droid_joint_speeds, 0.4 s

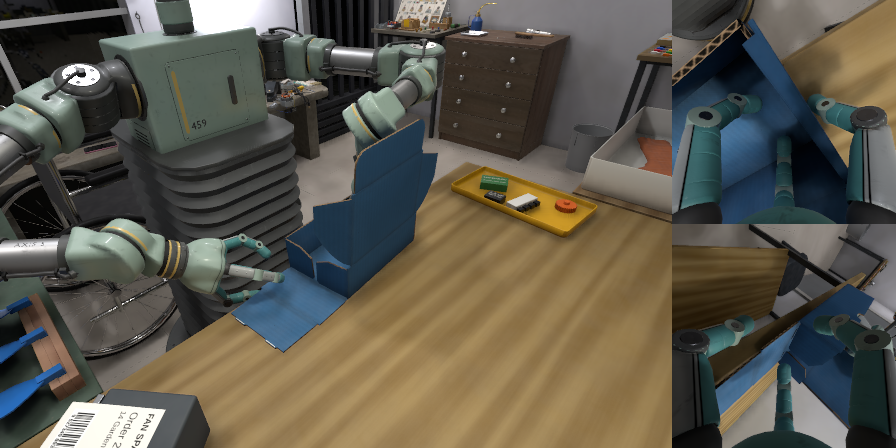R joints 61 66 -85 127 -100 28 149, 410 -126 15, 26 80 -55, 17 52 84, 70, tips 0 -43 146, 37 22 146, -37 22 147. L joints 89 27 -95 105 -131 113 133, 470 121 20, 0 13 -99, -4 99 13, 55, tips 0 36 147, 30 -17 146, -31 -18 146. Torso joints 265. Base. Camera 907 -396 485, -62 56 -56, 69 72 -5

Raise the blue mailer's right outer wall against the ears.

[-0.02, 0.03, 0.00, 0.05, -0.07, -0.01, 0.07, 0.50, 0.000, 0.000, 0.000, 0.000, 0.000, 0.000, 0.000, 0.000, 0.000, -0.04, 0.02, 0.00, 0.13, -0.04, 0.00, 0.11, 0.61, 0.000, 0.000, 0.000, 0.002, 0.000, 0.001, 0.000, -0.003, 0.000, 0.000, 0.000, 0.000, 0.000]
